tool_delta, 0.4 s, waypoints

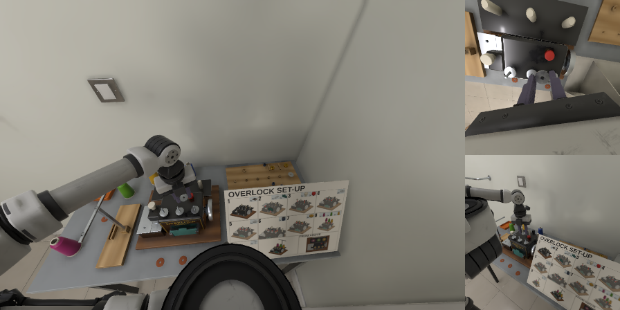R -170 504 284, 1 100 1, 88 -1 47, 28. Base. Camera 715, 0 72 69, 100 0 0

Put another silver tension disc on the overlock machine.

R499469500501500500473 B500500500
